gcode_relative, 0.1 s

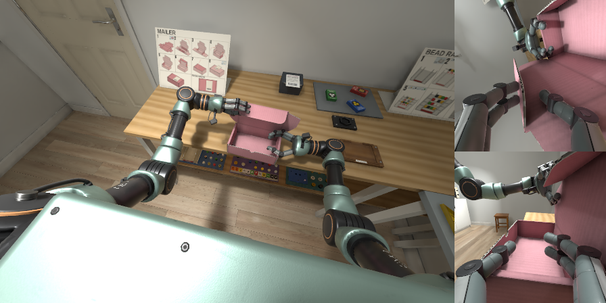R 546 -78 76, 0 100 -7, 99 1 11, 42, tips 0 -31 146, 12 28 147, -12 29 147. L 603 55 171, 13 -98 -17, 41 21 -89, 28, tips 0 22 145, 12 -24 147, -12 -23 147. Base. Head 13 57. Camera 116 17 619, 53 12 -84, 22 -97 0

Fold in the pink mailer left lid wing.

T1 G91 G1 X0.0 Y0.0 Z0.0 A0.0 B0.0 C0.0 S42.5
T2 G91 G1 X2.6 Y1.7 Z5.9 A-1.1 B6.4 C0.8 S37.3
T2 M100 (thumb) 0.0 2.0 0.2
T2 M100 (index) 0.0 -2.4 0.1
T2 M100 (middle) 0.0 -2.9 0.0
